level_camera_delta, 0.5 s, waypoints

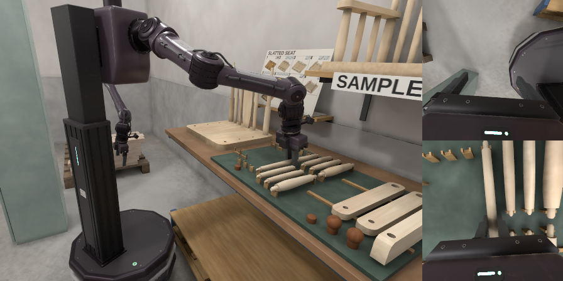R 318 357 824, 20 97 11, 48 0 -88, 19. L -534 588 1331, -19 97 13, 58 22 -79, 110. Base. Camera 1162, 1 32 95, 100 -3 0

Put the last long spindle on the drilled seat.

R499472504501499499481 L500500500500500500500 B500500500
